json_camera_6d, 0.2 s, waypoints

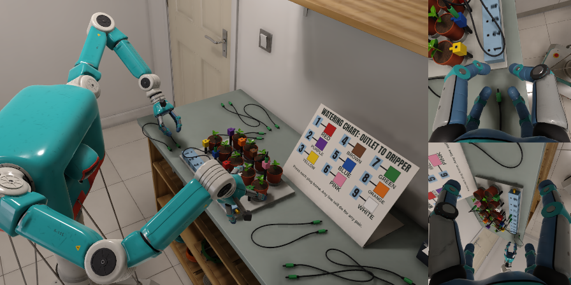R 63 141 1088, 29 27 92, -94 -9 33, 126, tips 0 -73 123, 72 0 123, 0 72 123, -72 0 123. L -161 -46 1584, 44 90 1, -49 25 -84, 40, tips 0 27 123, 26 0 123, 0 -27 123, -27 0 123. Base. Camera 1003, 0 -81 -59
{"right": {"position": [0.063, 0.141, 1.088], "rotation": [-0.167, 0.959, -0.230, -0.941, -0.085, 0.326], "gripper": 0.126, "thumb": [0.000, -0.073, 0.123], "index": [0.072, 0.000, 0.123], "middle": [0.000, 0.072, 0.123], "ring": [-0.072, 0.000, 0.123]}, "left": {"position": [-0.161, -0.046, 1.584], "rotation": [0.752, -0.364, -0.550, -0.490, 0.249, -0.835], "gripper": 0.040, "thumb": [0.000, 0.027, 0.123], "index": [0.026, 0.000, 0.123], "middle": [0.000, -0.027, 0.123], "ring": [-0.027, 0.000, 0.123]}, "base": [0.000, 0.000, 0.000]}

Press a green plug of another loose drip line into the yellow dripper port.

{"right": {"position": [0.063, 0.140, 1.088], "rotation": [-0.167, 0.959, -0.230, -0.941, -0.085, 0.327], "gripper": 0.126, "thumb": [0.000, -0.073, 0.123], "index": [0.072, 0.000, 0.123], "middle": [0.000, 0.072, 0.123], "ring": [-0.072, 0.000, 0.123]}, "left": {"position": [-0.179, -0.027, 1.615], "rotation": [0.846, -0.382, -0.371, -0.354, 0.119, -0.928], "gripper": 0.040, "thumb": [0.000, 0.027, 0.123], "index": [0.027, 0.000, 0.123], "middle": [0.000, -0.027, 0.123], "ring": [-0.027, 0.000, 0.123]}, "base": [0.000, 0.000, 0.000]}
